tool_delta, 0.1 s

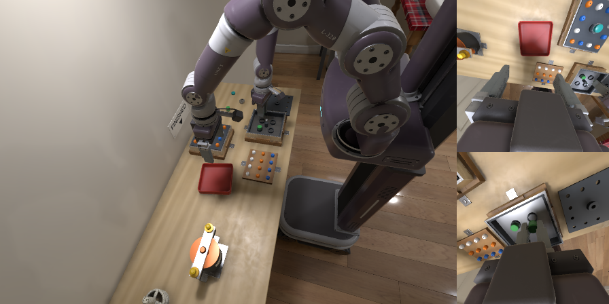R 63 713 726, -1 100 0, 52 0 85, 19. L -114 555 434, 0 100 0, 28 0 96, 94. Base. Camera 800, -10 80 59, 99 12 0

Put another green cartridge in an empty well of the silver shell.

R499500517500500501481 L501500500 B500500500
